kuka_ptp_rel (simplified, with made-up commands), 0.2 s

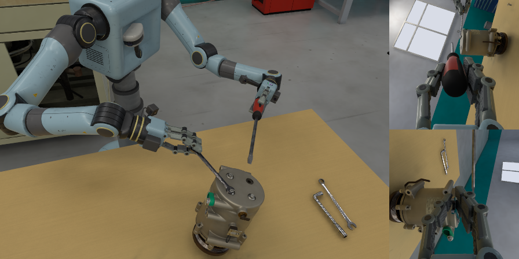R joints 14 72 106 94 -38 67, 583 -412 251, 81 44 -40, 33 23 92, 5. L joints 54 -14 47 89 -74 17, 651 -121 216, 10 -98 16, -22 -18 -96, 30. Torso joints 329. Camera 851 -938 824, -35 67 -65, 88 47 1

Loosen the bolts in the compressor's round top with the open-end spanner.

R: PTP_REL {A1 1.24, A2 -3.67, A3 2.20, A4 -8.91, A5 -1.56, A6 6.35}
R: GRIP(0.0)
L: PTP_REL {A1 0.33, A2 -0.36, A3 -0.47, A4 -0.36, A5 0.30, A6 0.02}
L: GRIP(1.0)
